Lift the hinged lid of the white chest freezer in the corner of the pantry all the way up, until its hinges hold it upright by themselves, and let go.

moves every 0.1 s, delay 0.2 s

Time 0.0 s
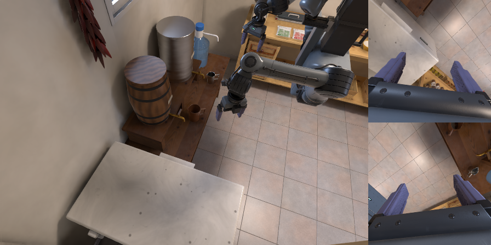C556 R594685509500600495427503568094e662618553 L550695390497600502597502523094e627627379

hold
R500499500 L500498500
R500495500e500495500 L500495500e500495500
R500489500e500488500 L500489500e500489499
R500484500e500483501 L500484500e500483499
R500480500e500480500 L500480500e500480500
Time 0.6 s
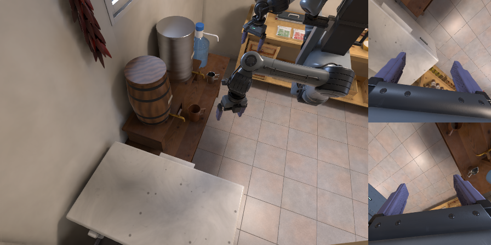C556 R594683508500600495427503568094e663615553 L550692390497600502597502523094e627625379

R500476500e501479498 L500476500e500478502
R500475500e502479497 L499475500e500478503
R500478500e501480499 L500478500e500479502
R500480500e500480500 L500481500e500480500
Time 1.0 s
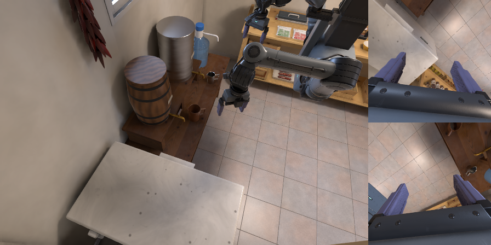C556 R594672508500600495427503568094e663606552 L550682390497600502597502523094e627615379

R500480500e500480500 L500481500e500480500
R500480500e500480499 L500480500e500480500
R500481500e500481500 L500480500e500480500
R500480500e500480500 L500480500e500480500
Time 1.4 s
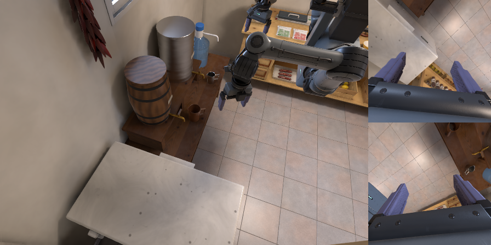C556 R594663509500600495427503568094e663597552 L550673390497600502597502523094e627606380

R500481500e499480501 L500481500e500480499
R499481500e499480500 L500481500e500480499
R500480500e500480500 L500480500e500480500
R500479500e500480500 L500479500e500480500
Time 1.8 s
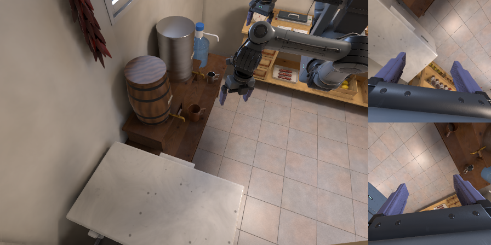C556 R594654509500600495427503568094e663588552 L550664390497600502597502523094e627597380

R500480500e500480500 L500480500e500480500
R500480500e500480500 L500480500e500480500
R500480500e500480500 L500480500e500480500
R500481500e500480500 L500481500e500480499
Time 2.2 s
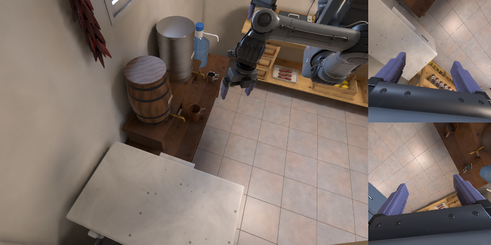C556 R594645509500600495427503568094e663579552 L550655390497600502597502523094e627588380

R500481500e500480500 L500481500e500480499
R500481500e499480501 L500481500e500480499
R500483500e498481503 L500483500e500481497
R500488500e498485503 L500488500e500486496
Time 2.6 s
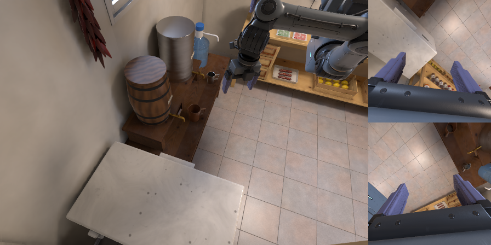C556 R594637508500600495427503568094e663570552 L550646390497600502597502523094e627579379

R500494500e499492502 L500494500e500493498
hold
hold
hold
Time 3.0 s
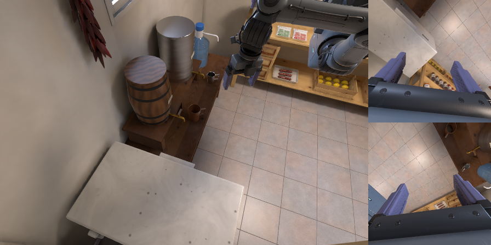C556 R594634508500600495427503568094e662566553 L550643390497600502597502523094e627575378

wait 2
B502500501
B507499503
B516499506
B524499510
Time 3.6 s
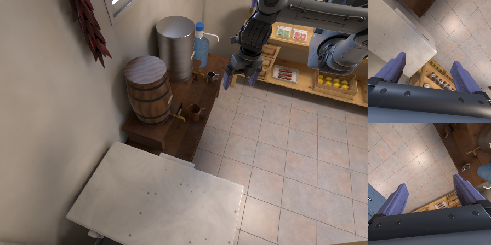C556 R593633509500600495427503568094e661566554 L549643390497600502597502524094e626575379

B532498514
B539497517
B546497519
B552497521
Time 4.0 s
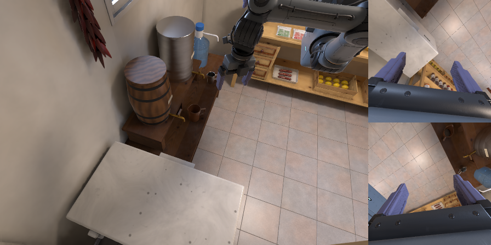C556 R579633510500600495424503565094e646566558 L541643390497600502596502527094e618576382

B557497524
B561497526
B564497527
B566496528
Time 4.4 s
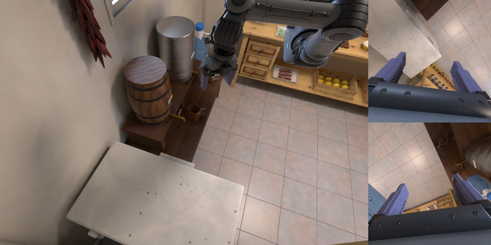C556 R554633512501600495419503559094e617566565 L524643389497600501594502534094e602576387

B568496529
B569497529
B568497529
B566497528
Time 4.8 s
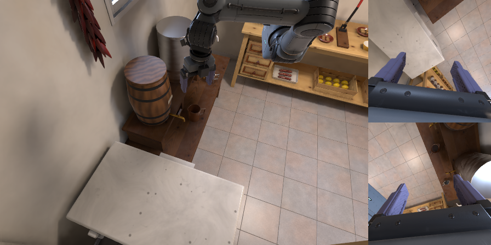C556 R523633512501600496415503552094e581566570 L505643387497600501590502543094e583576391

B564496527
B561496526
B557497524
B551498521
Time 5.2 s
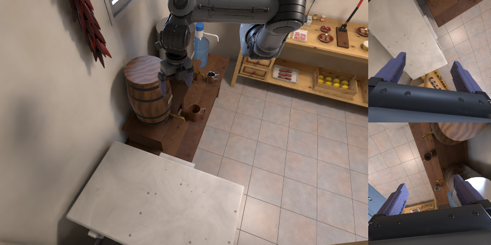C556 R494633509501600496410503544094e547566572 L487643383497600501586502550094e564575394

B545498519
B539497517
B532497514
B524498510
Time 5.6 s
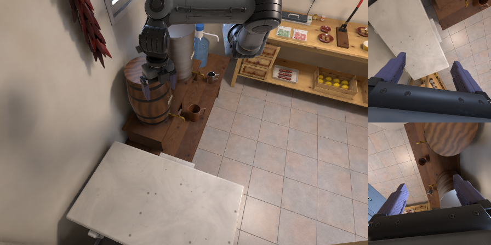C556 R474633505502600496408503539094e523566571 L474643379497600501583502555094e550575395

B516499507
B508500503
hold
hold
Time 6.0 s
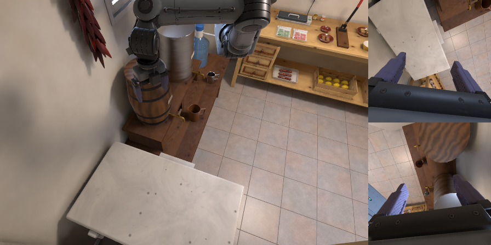C556 R466633504502600496407503537094e513566570 L469643377497600501582502557094e545575395

hold
hold
L505509495498499501462e508501497
L511518489497497501500e515503494
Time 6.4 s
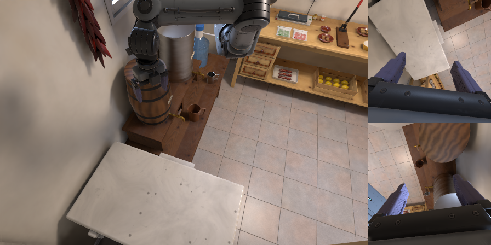C556 R466633504502600496407503537094e514566571 L469643377497600500582502557094e545575395

L516526486496495501500e519509487
L518532484494494502500e522515481
L520538482493494503500e525520479
L521541482493493503500
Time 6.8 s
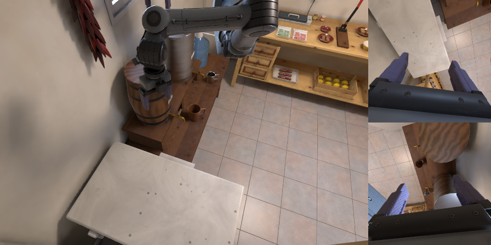C556 R466633504502600496407503537094e513565571 L475654371495600493578508562070e553579390

L521543483493493503500
L521545485492493504500
L520546488491492504500
L519547490491492504500
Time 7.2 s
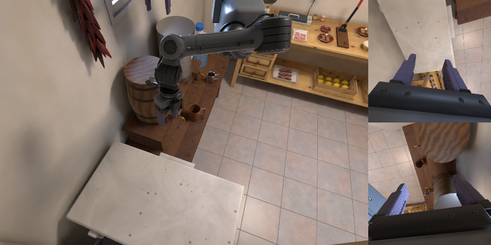C556 R466633504502600496407503537094e514566571 L485674364491598482570519569056e563589381

L517547492492492504500
L516547495492493505500
L514548497491493505500
L513549500491493505500
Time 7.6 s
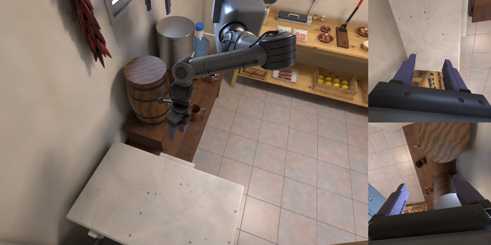C556 R466633504502600496407503537094e514566570 L493695361488594468560533573056e567597376

L512549503491493505500
L511548505491494505500
L509548507491495506500
L507548509491495506500
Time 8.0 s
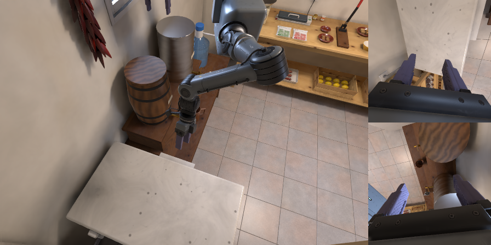C556 R466633504502600496407503537094e514566570 L498717362485588454549547574056e560608370

L506548511491495506500
L505548512491495506500
L505548514491496506500
L504547515492497505500
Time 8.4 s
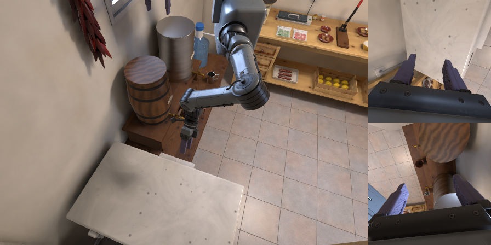C556 R466633504502600496407503537094e514566570 L501738366482579441538561570056e551634364

L503547516492497505500
L502547516492498506500
L502548517492498506500
L503547516490498506500
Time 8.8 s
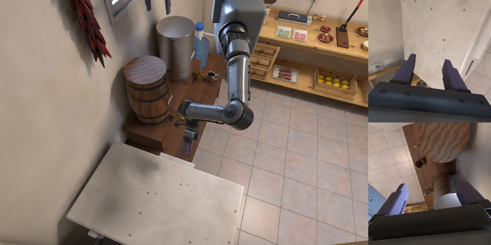C556 R466633504502600496407503537094e514566570 L502760374478570432530571564056e550665367

L501546517488499507500
L500544516487499508500
L501544516487500508500
L503545516488500507500
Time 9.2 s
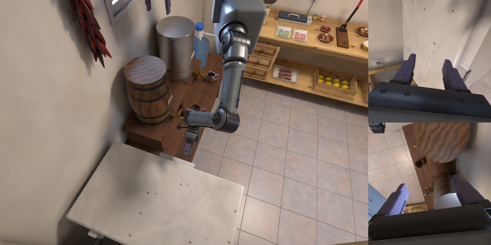C556 R466633504502600496407503537094e514566570 L503780381474554420520584550056e540686378

L503544515490500505500
L503542513492500504500
L503536511495501503500
L503530510497501501500
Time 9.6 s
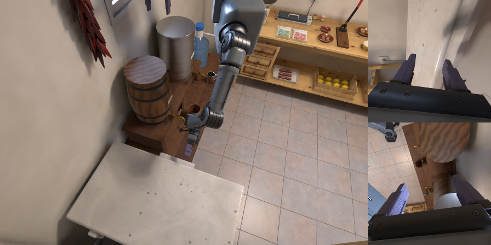C556 R466633504502600496407503537094e514566570 L504800388469537412512593535056e530704398

L502522506
L502516504500500500500
L501508501
hold
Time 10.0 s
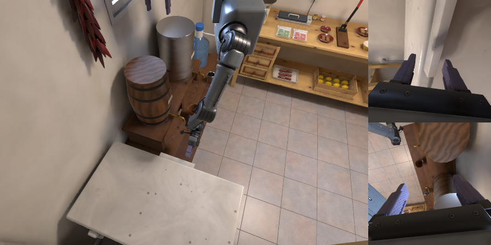C556 R466633504502600496407503537094e514566570 L505811391468534412511594532056e526711410

hold
hold
hold
L501501500
hold
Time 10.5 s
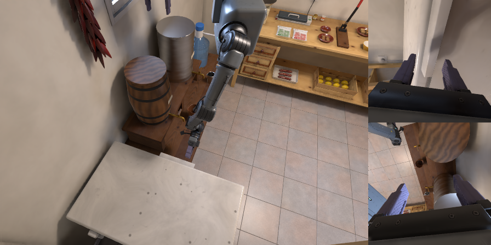C556 R466633504502600496407503537094e514566570 L505811391468534412511594532056e526712411

hold
hold
L498503494499500500500
L496506487498500500500
L493507483498500501500
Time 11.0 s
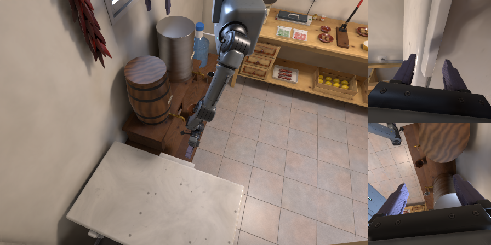C556 R466633504502600496407503537094e514566570 L505812391468534412511594532056e526712412

L493508481498500501500
L494506484
L495504489
L497502493
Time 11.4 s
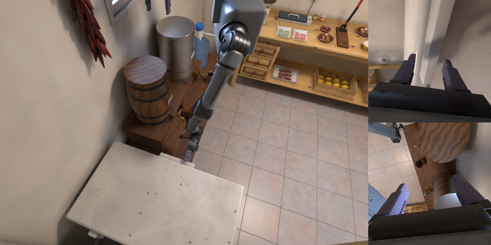C556 R466633504502600496407503537094e514566570 L503815383468531410510595529056e524713415

L499501498
hold
hold
L500500500500500500460
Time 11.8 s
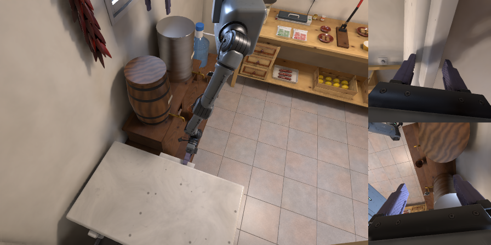C556 R466633504502600496407503537094e514566570 L502816380468531411511595529056e524713416

L500500500500500500460
L500500500500500500460
hold
L500500500500500500460
L500500500500500500465
hold
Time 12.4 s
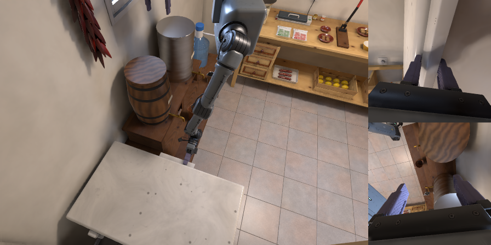C556 R466633504502600496407503537094e514566570 L502816380468531411511595529031e524713416

hold
L500498500
L500495500
L500489499502500499500
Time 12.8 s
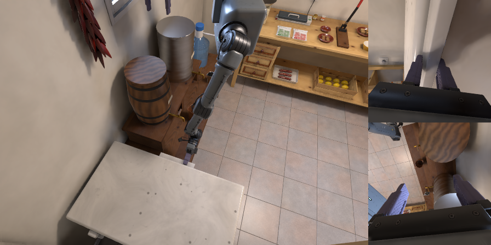C556 R466633504502600496407503537094e514566570 L502816380468530410510595528031e524713416

L500482499
L500475498503500499500
L500470497504500499500
L499465495503500499500
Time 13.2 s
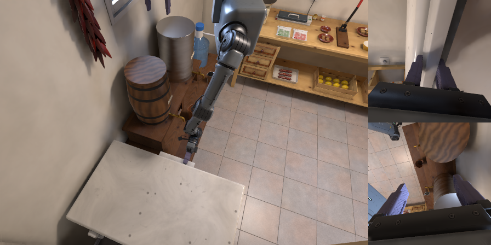C556 R466633504502600496407503537094e514566570 L501808380468532411511595530030e523708407

L499460493503500499500
L498455491504500498500
L497452488504500498500e521463458
L496451486503500499500
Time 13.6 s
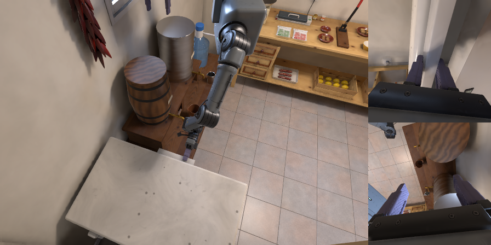C556 R466633504502600496407503537094e514566571 L500791378469538413513593536028e530696389

L495451483503500499500
L494452481504500499500
L493452479504500499500
L493453477503500499500
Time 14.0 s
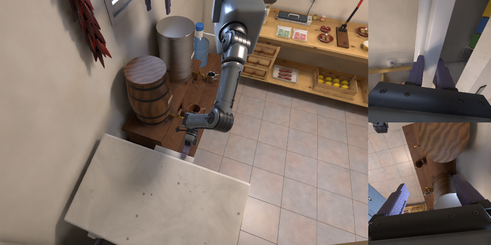C556 R466633504502600496407503537094e513565571 L498769372469543415515590541026e540679374

L492454474503499499500
L493463477503499499500
L495476483
L498486488500499500500
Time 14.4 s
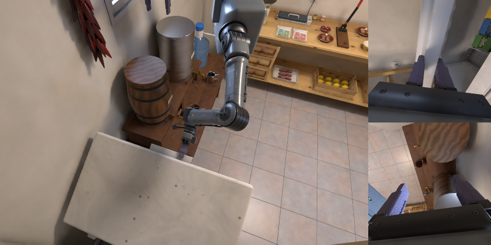C556 R466633504502600496407503537094e513565571 L495751363470549418517587546024e549660366

L498488488
L496488489499500500500
L496488490499500500500e506495499
L496486488e507502501
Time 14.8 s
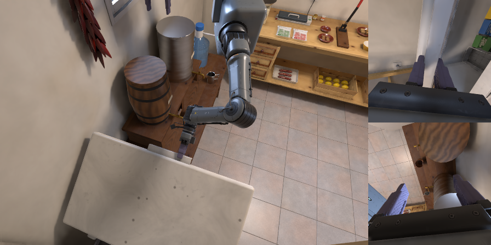C556 R466633504502600496407503537094e513565571 L494746361470551419517586548024e551653364

L496484486e505503501
L496481484498499500500e503499500
L493472477500499500500e491476498
L489462468500500500500
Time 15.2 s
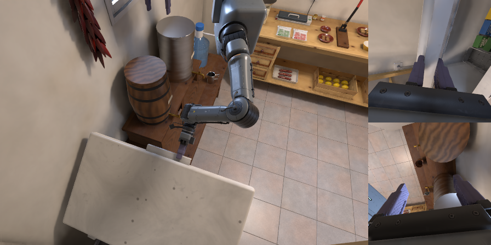C556 R466633504502600496407503537094e514565571 L493741357471552420518585549024e553653364

L487459463500500500500e467420505
L487461462500499500500e472421515
L487462460500499500500e481431520
L486463458501499499500
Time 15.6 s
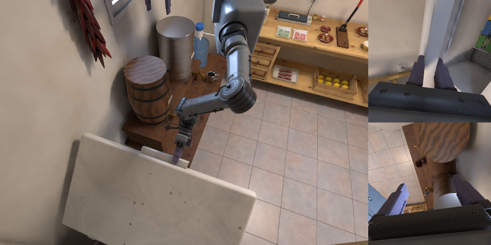C556 R466633504502600496407503537094e514566571 L488723343471556422519583553024e541621367

L485463456
L485465455500500500500
L485468455501500500500
L485470454501499499500
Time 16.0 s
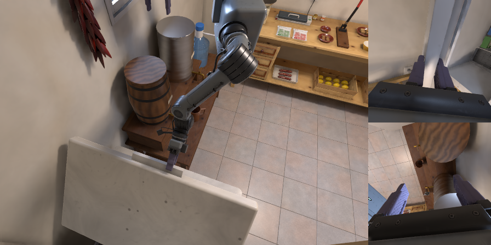C556 R466633504502600496407503537094e514566571 L482710328472559424520581556024e539601375

L485472454501499499500
L484474454501500500500
L484476453501500500500
L484478452
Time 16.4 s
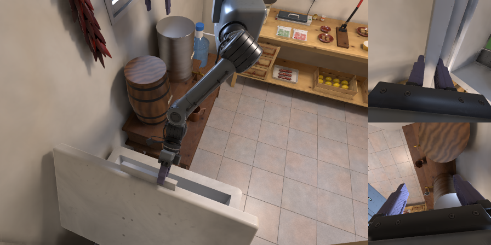C556 R466633504502600496407503537094e514566571 L475698309473563427522578559023e540596377

L483480451501500500500
L483482452501500499500
L484485454501499499500
L486488459501500500500
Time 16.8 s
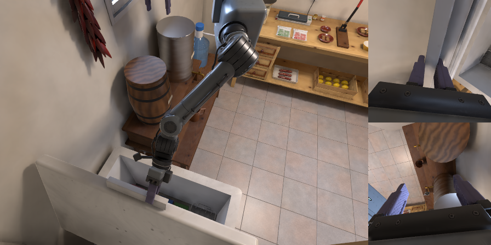C556 R466633504502600496407503537094e514566570 L468690289474565429522576561023e536602375

L488491464501500500500
L490493469
L492495476500500500500
L494496481
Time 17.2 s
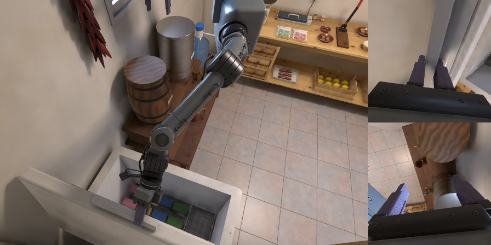C556 R466633504502600496407503537094e514566570 L462686273474567430523575563022e528611374

L496497487
L499498493
L499499495500500500500
hold
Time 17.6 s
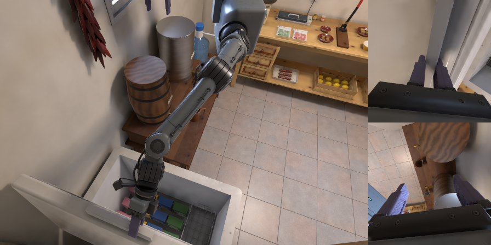C556 R466633504502600496407503537094e514566570 L461685268474567430523574563021e523616374

hold
L500499495500500500523
hold
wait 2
L500501499
